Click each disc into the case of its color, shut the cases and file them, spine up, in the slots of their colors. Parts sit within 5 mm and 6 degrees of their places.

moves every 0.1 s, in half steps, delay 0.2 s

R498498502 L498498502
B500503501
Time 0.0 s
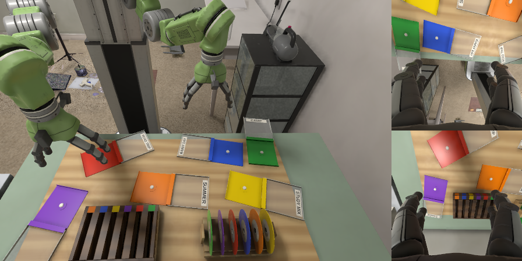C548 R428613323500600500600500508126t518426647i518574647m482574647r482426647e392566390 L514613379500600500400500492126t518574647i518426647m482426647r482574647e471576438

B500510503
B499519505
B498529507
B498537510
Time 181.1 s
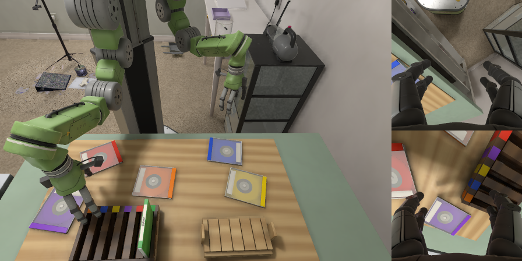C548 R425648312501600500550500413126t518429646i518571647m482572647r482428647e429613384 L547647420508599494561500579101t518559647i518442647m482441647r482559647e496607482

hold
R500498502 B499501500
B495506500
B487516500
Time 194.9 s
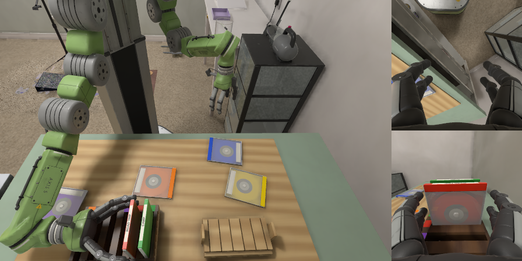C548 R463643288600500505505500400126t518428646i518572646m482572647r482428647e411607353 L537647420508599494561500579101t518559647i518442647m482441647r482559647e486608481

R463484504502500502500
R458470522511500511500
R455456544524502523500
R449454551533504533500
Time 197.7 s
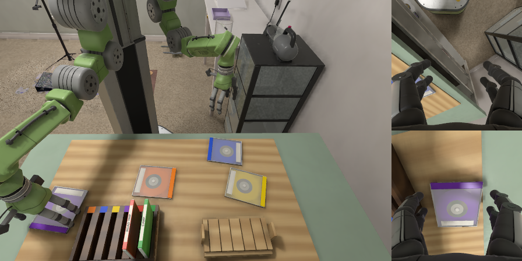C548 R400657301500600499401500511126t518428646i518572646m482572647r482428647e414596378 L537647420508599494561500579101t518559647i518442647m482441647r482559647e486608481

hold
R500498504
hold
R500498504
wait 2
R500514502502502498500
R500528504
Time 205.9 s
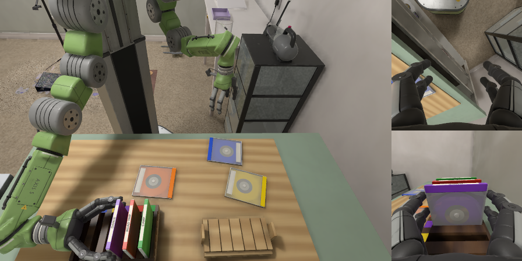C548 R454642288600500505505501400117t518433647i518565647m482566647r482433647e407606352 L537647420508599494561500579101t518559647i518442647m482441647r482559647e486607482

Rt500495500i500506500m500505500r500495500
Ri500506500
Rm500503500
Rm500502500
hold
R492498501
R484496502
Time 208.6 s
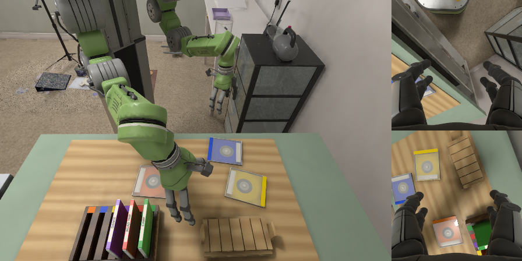C548 R510628307530596498467508406126t518428647i518572647m482572647r482429647e448586370 L537647420509599494561499579101t518559647i518442647m482441647r482559647e486607482

R559550516504514539500
R535542514503510528500
R511526507
R500508504500502504500
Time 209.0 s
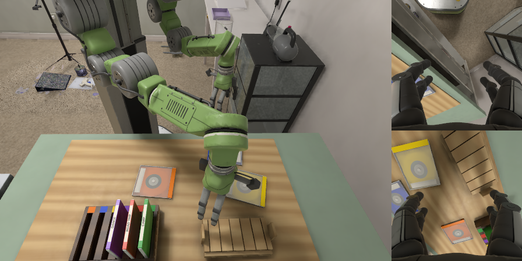C548 R523638310501600500456500410126t518428647i518572647m482572647r482429647e467578365 L537647420508599494561500579101t518559647i518442647m482441647r482559647e486607482

R496500502500500500500
hold
hold
R498498500
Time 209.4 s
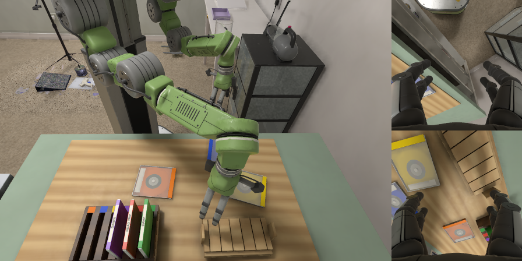C548 R523639310499600500456499410126t518428647i518572647m482572647r482429647e468578364 L536647420509599494561500579101t518559647i518442647m482441647r482559647e485607482

R498490502e500492498 L500490502e502492498
R498478502e500480500 L498478502e502480498
R498474502e502474498 L498474502e502474498
R498482502 L498484502
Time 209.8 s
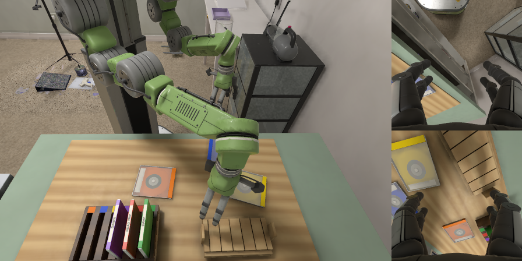C548 R523637310499600500456499410126t518428647i518572647m482572647r482429647e467576364 L537645420508599494561500579101t518559647i518442647m482441647r482559647e486605482

hold
hold
hold
hold
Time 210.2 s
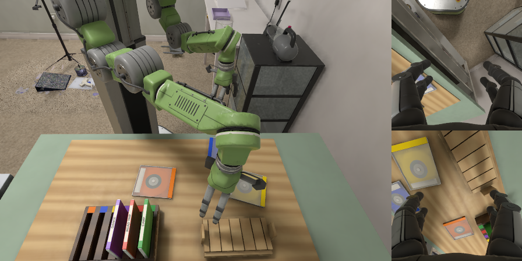C548 R523635310499600500456499410126t518428647i518572647m482572647r482429647e468574364 L537643420508599494561500579101t518559647i518442647m482441647r482559647e486603482

hold
B502501506
B507505521
B512510539
B515513551
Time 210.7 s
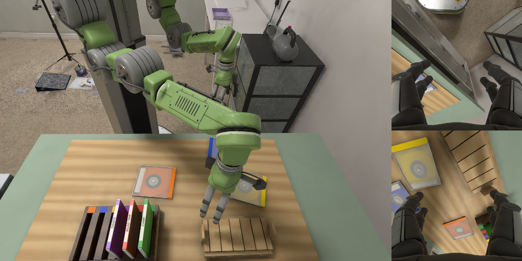C548 R525635311500600500457500410126t518428647i518572647m482572647r482429647e471574365 L537643421509599494560499580101t518559647i518442647m482441647r482559647e486603483

B516512551
B513510540
B507505521
hold
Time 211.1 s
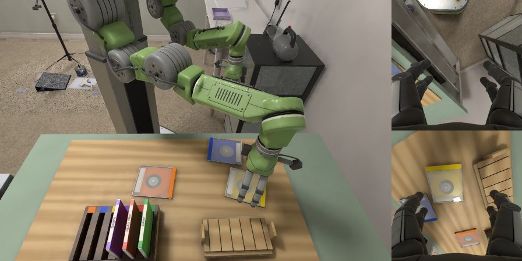C548 R555636326499600499470499405126t518428647i518572647m482572647r482429647e493574371 L551644436509599495548500588101t518559647i518442647m482441647r482559647e491603490

hold
hold
L502500500
hold
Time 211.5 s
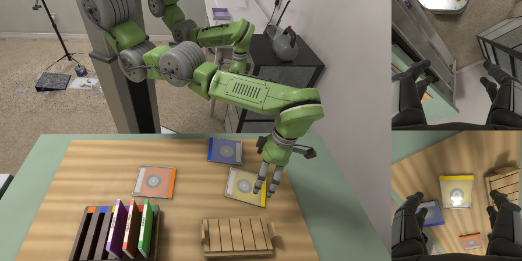C548 R557635328500600500472499404126t518428647i518572647m482572647r482429647e493574372 L551643439510599495547500588101t518559647i518442647m482441647r482559647e491603491

hold
hold
hold
hold
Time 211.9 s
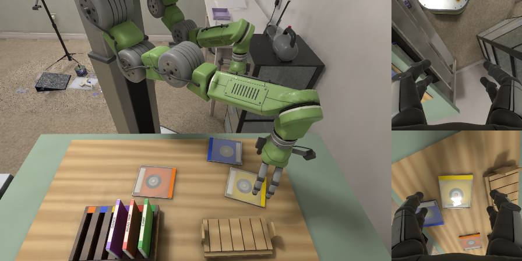C548 R558636328499600500472499404126t518428647i518572647m482572647r482429647e494574372 L552643439509599496547500588101t518559647i518442647m482441647r482559647e491603491

R498510502
R500528502e502526498 Le502498498
R502562502
R500588504500500498500
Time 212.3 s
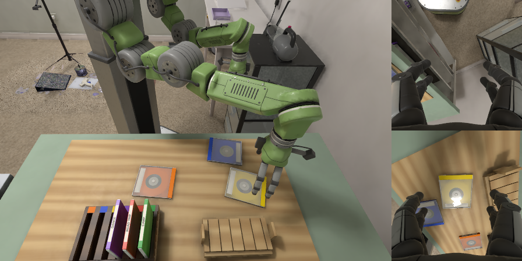C548 R557637328499600500472499404126t518428647i518572647m482572647r482429647e494577372 L552643439509599496547500588101t518559647i518442647m482441647r482559647e491603491

R498586504
R498568502
R498534500
R498510502
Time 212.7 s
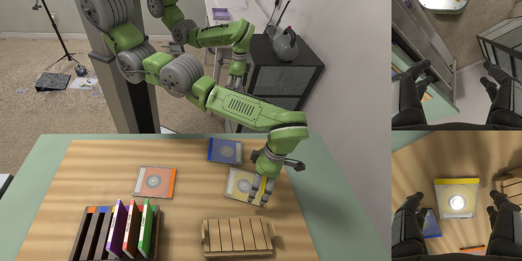C548 R558654329500600500472500404126t518428647i518572647m482572647r482429647e494585372 L552643439509599496547500588101t518559647i518442647m482441647r482559647e491603491

hold
Re502524498
hold
hold
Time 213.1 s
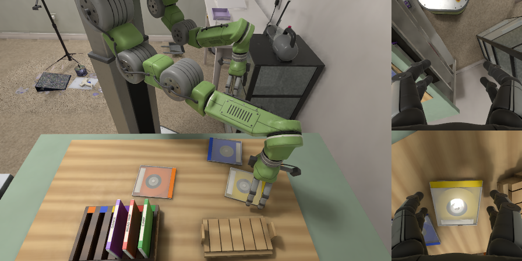C548 R558657329500600500472500404126t518428647i518572647m482572647r482429647e494587372 L552643439509599496547500588101t518559647i518442647m482441647r482559647e491603491

R500516500
R500532500
R500532502500498500500
R498524502
